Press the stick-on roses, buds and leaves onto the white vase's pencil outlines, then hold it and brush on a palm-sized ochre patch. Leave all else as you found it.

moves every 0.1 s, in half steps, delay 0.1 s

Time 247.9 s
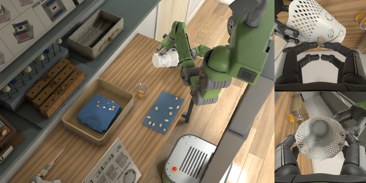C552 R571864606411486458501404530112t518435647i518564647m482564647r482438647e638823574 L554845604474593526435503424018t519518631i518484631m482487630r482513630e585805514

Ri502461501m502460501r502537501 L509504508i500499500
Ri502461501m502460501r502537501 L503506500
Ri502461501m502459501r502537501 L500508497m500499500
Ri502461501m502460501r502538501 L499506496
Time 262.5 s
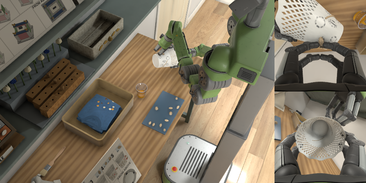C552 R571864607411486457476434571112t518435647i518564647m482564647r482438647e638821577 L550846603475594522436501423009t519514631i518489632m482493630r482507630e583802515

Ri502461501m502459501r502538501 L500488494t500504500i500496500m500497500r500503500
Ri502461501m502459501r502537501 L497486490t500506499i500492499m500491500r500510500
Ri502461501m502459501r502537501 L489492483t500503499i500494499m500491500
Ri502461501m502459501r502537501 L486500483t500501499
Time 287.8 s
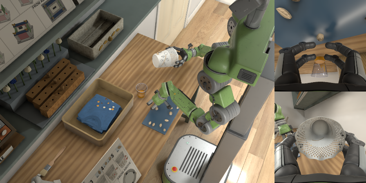C552 R571864606411486457458495590112t518435647i518564647m482564647r482438647e637819579 L542894533478594526424500435022t519519631i518481631m482481630r482519630e602826456

Ri501460501m501459501r501538501 L500500497
Ri501460501m501459501r501538501
Ri501460501m501459501r501538501
Ri501460501m501459501r501537501 Lt500503500i500497500m500497500r500503500
Ri501460501m501459501r501537501 L502502499
Ri501460501m501459501r501538501 L502504499m500497500
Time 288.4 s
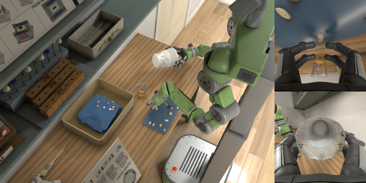C552 R571864606411486457458495590112t518435647i518564647m482564647r482438647e637819579 L542895533478594526424500435026t519521631i518479631m482479630r482521630e602826456

Ri501460501m501459501r501538501 L502506499
Ri501460501m501459501r501538501 L502508499
Ri501460501m501459501r501537501 L502516499
Ri501460501m501459501r501537501 L502520499
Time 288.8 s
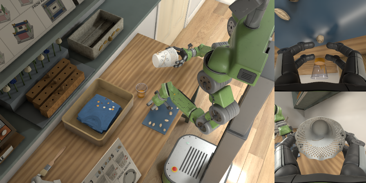C552 R571864606411486457458495590112t518435647i518564647m482564647r482438647e637819579 L542896533478594526424500435028t519522631i518478631m482478631r482522630e602826456

Ri501460501m501459501r501538501 L500516497
Ri501460501m501459501r501538501 L500510497
Ri501460501m501459501r501538501
Ri501460501m501459501r501537501
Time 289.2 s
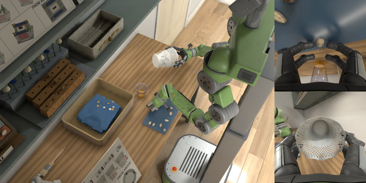C552 R571864606411486457458495590112t518435647i518564647m482564647r482438647e637819579 L542900533478594526424500435028t519522631i518478631m482478631r482522630e602827456

Ri501460501m501459501r501537501
Ri501460501m501459501r501538501
Ri501460501m501459501r501538501 L502500499t500496500i500503500m500503500r500497500
Ri501460501m501459501r501538501 Lt500493500i500505500m500505500r500495500
Ri501460501m501459501r501537501 Lt500494500i500505500
Ri501460501m501459501r501537501 Li500505500m500505500r500495500
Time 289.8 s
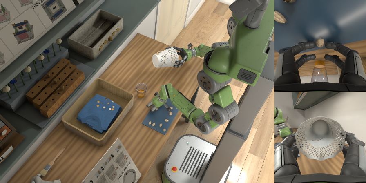C552 R571864606411486457458495590112t518435647i518564647m482564647r482438647e637819579 L542900533478594526424500435020t519517631i518481631m482481631r482519630e602827456

Ri501460501m501459501r501538501 Lt500498500i500505500m500505500r500495500
Ri501460501m501459501r501538501 Lt500498500i500505500m500505500r500495500
Ri501460501m501459501r501538501 Lt500503500i500500499m500505500r500495500
Ri501460501m501459501r501537501 Lm500505500r500495500
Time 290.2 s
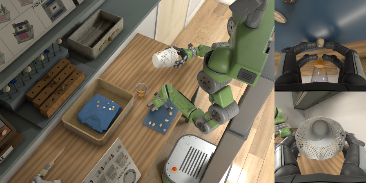C552 R571864606411486457458495590112t518435647i518564647m482564647r482438647e637819579 L542900533478594526424500435016t519516631i518484631m482487631r482512631e602827456

Ri501460501m501459501r501537501 Li500499499m500505500r500495500
Ri501460501m501459501r501538501 Lm500505500r500495500
Ri501460501m501459501r501538501 Lm500505500r500495500
Ri501460501m501459501r501537501 Lt500496499i500502499m500502499r500498499
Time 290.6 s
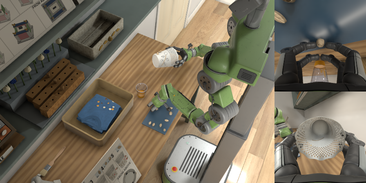C552 R571864606411486457458495590112t518435647i518564647m482564647r482438647e637819579 L542900533478594526424500435019t519518631i518483630m482492631r482508631e602827456

Ri501460501m501459501r501537501 Lt500493497i500508497m500506496r500494496
Ri501460501m501459501r501537501 Lt500490496i500512494m500510493r500490493
Ri501460501m501459501r501538501 Lt500492496i500513494m500511493r500489493
Ri501460501m501459501r501538501 L500498497t500491496
Ri501460501m501459501r501537501 Li500514493
Ri501460501m501459501r501537501 L500496497
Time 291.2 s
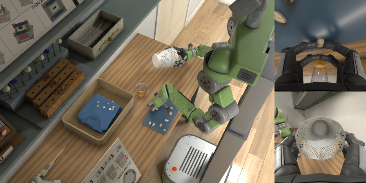C552 R571864606411486457458495590112t518435647i518564647m482564647r482438647e637819579 L542900533478594526424500435015t519515631i518484631m482494630r482506629e602827456

Ri501460501m501459501r501537501 L502494499
Ri501460501m501459501r501538501 L502488499
Ri501460501m501459501r501538501 L501478502
Ri501460501m501459501r501537501 L506458510502502499500
Ri501460501m501459501r501537501 L512432527
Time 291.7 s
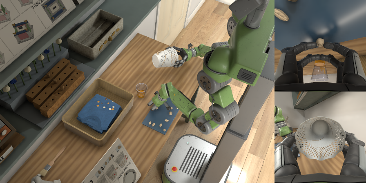C552 R571864606411486457458495590112t518435647i518564647m482564647r482438647e637819579 L542897533478594526424500435015t519515631i518484631m482494630r482506629e602826456

Ri501460501m501459501r501537501 L519414550502506499500
Ri501460501m501459501r501538501 L523408567500508497500
Ri501460501m501459501r501538501 L525406579502510496500
Ri501460501m501459501r501537501 L526408583502510496500
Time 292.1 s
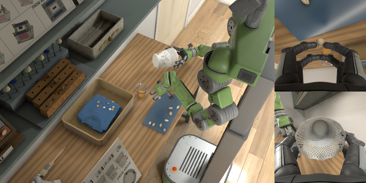C552 R571864606411486457458495590112t518435647i518564647m482564647r482438647e637819579 L546879544480594528421501438015t519515631i518484631m482494630r482506629e598824459

Ri501460501m501459501r501537501 L524408584500510497500
Ri501460501m501459501r501537501 L523408583500510497500
Ri501460501m501459501r501538501 L520408583502510499500
Ri501460501m501459501r501538501 L519410584502512499500
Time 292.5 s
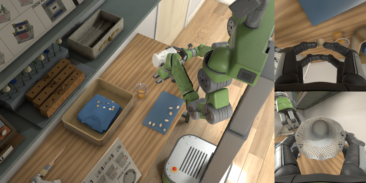C552 R571864606411486457458495590112t518435647i518564647m482564647r482438647e637819579 L551861562483594529417503444015t519515631i518484631m482494630r482506629e591820472

Ri501460501m501459501r501537501 L518416589500512500500
Ri501460501m501459501r501537501 L516422594500510500500
Ri501460501m501459501r501537501 L514432601500510500500
Ri501460501m501459501r501538501 L514444606500510500500
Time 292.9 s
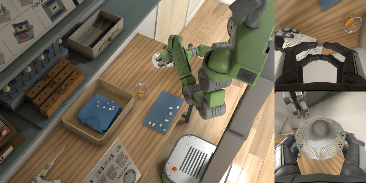C552 R571864606411486457458495590112t518435647i518564647m482564647r482438647e637819579 L554845581485594530413502450015t519515631i518484631m482494630r482506629e586813490

Ri501460501m501459501r501538501 L515468608501510502500
Ri501460501m501459501r501537501 L513492599503508503500
Ri501460501m501459501r501537501 L509514566
L506522532
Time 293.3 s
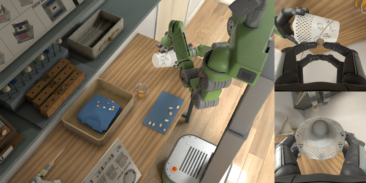C552 R571864607411486457458495590112t518435647i518564647m482564647r482438647e637819579 L557840604486594531410501456015t519515631i518484631m482494630r482506629e583803512

L502520506503502500500
L500510500
hold
hold
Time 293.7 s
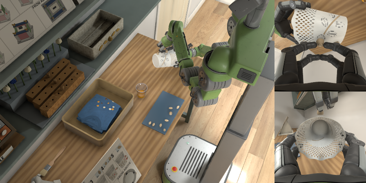C552 R571864606411486457458495590112t518435647i518564647m482564647r482438647e637819578 L557843605487594532410502457015t519515631i518484631m482494630r482506629e583804513

hold
L500508494
L499516493
L499518493
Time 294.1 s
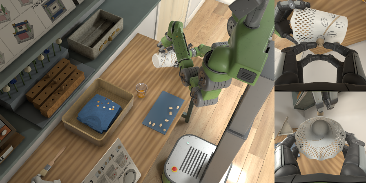C552 R571864607411486457458495590112t518435647i518564647m482564647r482438647e637819579 L557845605486594531410501457015t519515631i518484631m482494630r482506629e583805512

L500510497
hold
hold
hold
Lt500496497i500507496m500506497r500494497
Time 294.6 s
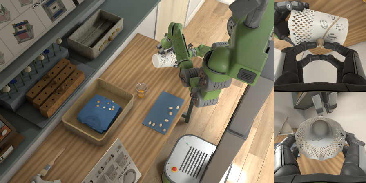C552 R571864607411486457458495590112t518435647i518564647m482564647r482438647e637819579 L557846605486594532410501457015t519515631i518484631m482494630r482506629e583805512

L502498496t500499500i500501500m500501500r500499500
Lt500501500i500499500m500499500r500501500
Lt500502500i500498500m500498500r500502500
Lt500503500i500497500m500498499r500502499
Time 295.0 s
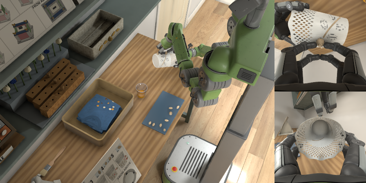C552 R571864606411486457458495590112t518435647i518564647m482564647r482438647e637819579 L557846605486594532410502457016t519516631i518483631m482493630r482507630e583805512

L500496497t500503500i500496500m500497500r500503500
L498486501t500507500i500492500m500488501r500513501
L496476501t500505500m500487501r500513501
L483480496i500497499
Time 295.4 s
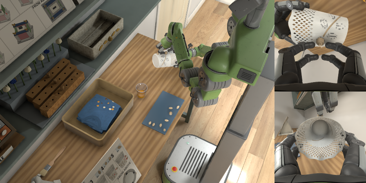C552 R571864606411486457458495590112t518435647i518564647m482564647r482438647e637819579 L557845605486594532410502457027t519521631i518478631m482486630r482514630e583805512

L474494488i500501499r500505500
L480502488
L492506494m500499500
L500506497i500501500
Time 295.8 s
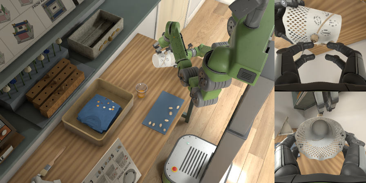C552 R571864606411486457458495590112t518435647i518564647m482564647r482438647e637819579 L553844604487594532410502457030t519523631i518477630m482479631r482522631e581804512

L502506496
L502506496
L502502496i500500501
L502496496
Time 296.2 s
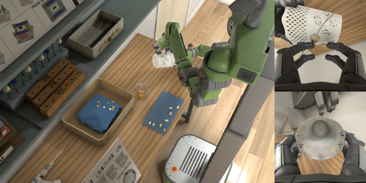C552 R571864606411487457458495590112t518435647i518563647m482564647r482438647e638819578 L553845604487594532410502457028t519523631i518478630m482478631r482522631e581805512

L503490497t500499500
L511492501
L521498506
L517510504
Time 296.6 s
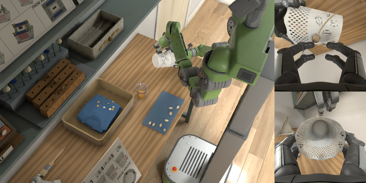C552 R571864607411487457458495590112t518435647i518564647m482564647r482438647e637819579 L554844605487594532410502457028t519522631i518478631m482478631r482522631e582804512

L508518501
L502514496
hold
hold
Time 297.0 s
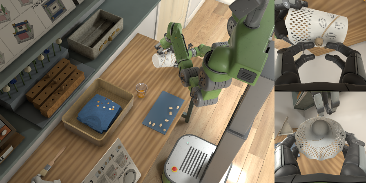C552 R571864607411486457458495590112t518435647i518564647m482564647r482438647e637819579 L556846605486594532410501457028t519522631i518478631m482478631r482522631e583805512

L500498497
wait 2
L499498496
L496498495
L496498495
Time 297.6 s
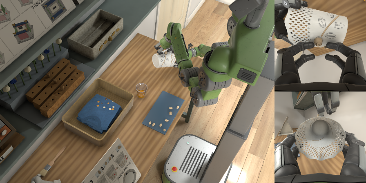C552 R571864607411486457458495590112t518435647i518564647m482564647r482438647e637819579 L555846605486594532410502457028t519522631i518478631m482478631r482522631e582805512

hold
hold
L500498497
hold
hold
Li500501499
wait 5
L503498497
hold
L503498497
hold
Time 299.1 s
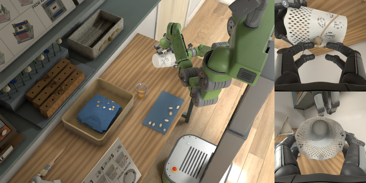C552 R571864606411486457458495590112t518435647i518564647m482564647r482438647e637819578 L555846605486594532410502457028t519522631i518478630m482478631r482522631e582805512

L500498497
L499498496
Li500500501
L499498496
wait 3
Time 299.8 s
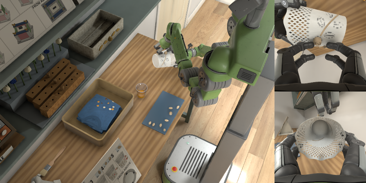C552 R571864607411486457458495590112t518435647i518564647m482564647r482438647e637819578 L555846605486594532410502457028t519522631i518478631m482478631r482522631e582805512

L504500499
L507498499
L507490499i500501499
L503480495500498500500
L502470480500488500500
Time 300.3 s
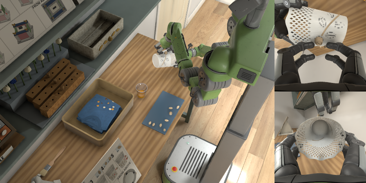C552 R571864607411486457458495590112t518435647i518564647m482564647r482438647e637819579 L556845605486594532410502456028t519522631i518479630m482478631r482522631e583804513

L502466459499476498500i500499500
L502478422500454497500
R502496496498500501500 L502498388499438496500
R502496496492498496500 L502524372498428494500
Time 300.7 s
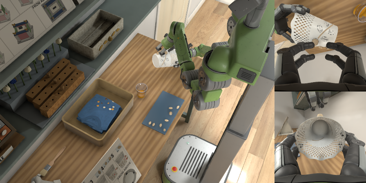C552 R571864607411486457458495590112t518435647i518564647m482564647r482438647e637819579 L556841592480594527426503433028t519522631i518478630m482478631r482522631e585806503

R502496496484498493500 L501540374498426494500
R500498497477496488500 L497556379496424495500
R499500498473496486500 L495562383496424495500
R500498500474496488500 L495566386496426495500
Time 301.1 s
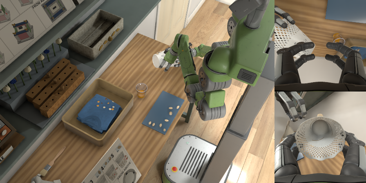C552 R571864606411486457456509589112t518435647i518564647m482564647r482438647e637818579 L555849570473595515463504407028t519522631i518478630m482478631r482522631e589809490

R502498499477496491500 L494570387496426498500
L494570387494428500500
R500498497496500498500 L492570389494428500500
L492568389496428498500
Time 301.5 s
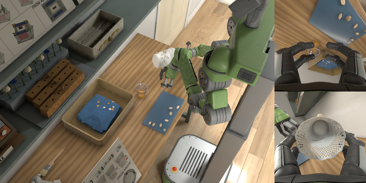C552 R571864607411486457455523586112t518435647i518564647m482564647r482438647e637817581 L554865544472596496520502402028t519522631i518478630m482478631r482522631e592812473

L491566387494428500500
L490564386494430500500
L488562384496430501500
L488558384495432504500
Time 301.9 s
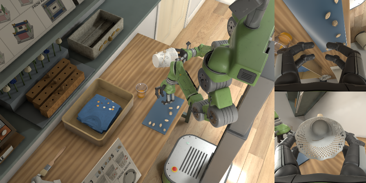C552 R571864607411486457455523586112t518435647i518564647m482564647r482438647e637817581 L552877524477596482560499420028t519522631i518478630m482478631r482522631e595812465

L488556384495434504500
L488556387495438504500
L491554397495444504500
L495544429497460505500
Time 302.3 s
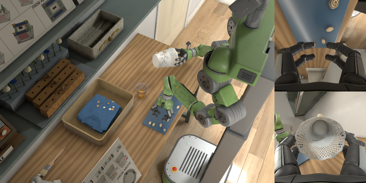C552 R571864606411486457455523586112t518435647i518564647m482564647r482438647e637817581 L549889501486595471589499455028t519522631i518478630m482478631r482522631e600813457

L498536460498478504500
L497520484498492501500
L499508493500496500500
hold
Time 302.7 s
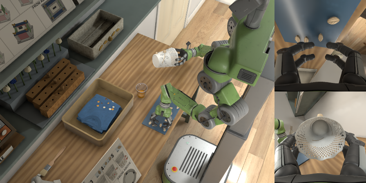C552 R571864606411486457455523586112t518435647i518564647m482564647r482438647e637817581 L549895493490594467595500469028t519522631i518478630m482478631r482522631e602814456

L502500499
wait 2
L502510499t500495500i500505500m500505500r500495500
L502522499500502500500
L502524499m500505500r500495500
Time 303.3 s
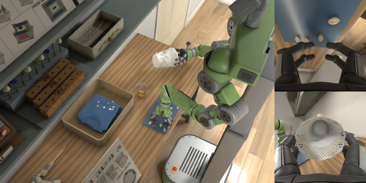C552 R571864606411486457455523586112t518435647i518564647m482564647r482438647e637817581 L549896493490594468595500470027t519521631i518478630m482479631r482521631e602814456

L502520499t500497500i500505500m500505500r500495500
L502512499i500505500m500505500r500495500
L502506499t500497499i500505500m500505500r500495500
Lt500497499i500505500m500505500r500495500
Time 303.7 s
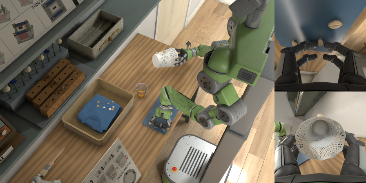C552 R571864607411486457455523586112t518435647i518564647m482564647r482438647e637817581 L549900493490594468595500469014t519515631i518486630m482486631r482514631e602816457

Lt500496500i500505500m500505500r500495500
Lt500496500i500505500m500505500r500495500
Lt500501500i500499500m500505500r500495500
Lt500500499i500501499m500501499r500499499
